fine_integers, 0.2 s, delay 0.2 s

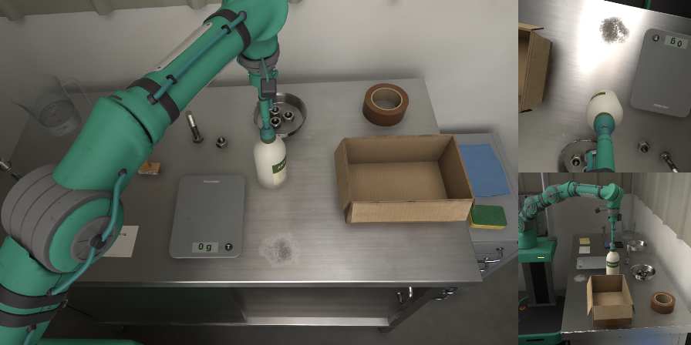R 452 589 181, 0 0 -100, -93 -36 0, 0. Camera 499 89 829, -8 53 -85, 100 2 -8
45242,58916,18149,-25837,17784,-7,0

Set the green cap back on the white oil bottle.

45263,58939,17820,-18413,25386,-25,0
